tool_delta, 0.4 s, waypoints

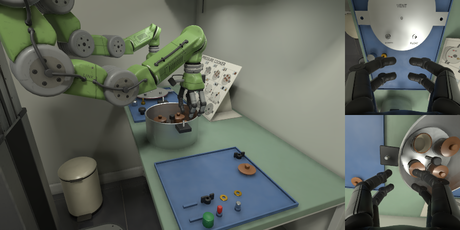R 68 313 736, 0 100 0, -44 0 90, 43, tips 19 -30 147, 18 29 147, -18 29 146, -18 -28 147. L -107 311 1246, 0 100 0, 95 0 30, 24, tips 18 20 131, 18 -20 131, -18 -20 131, -18 20 131. Base. Camera 465, 0 41 91, 100 1 0

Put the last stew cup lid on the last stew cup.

R454390526501500413501t500499500m500499500r500500500 L501500500500500500501t500500500i500499500m500499500r500500500 B500500500
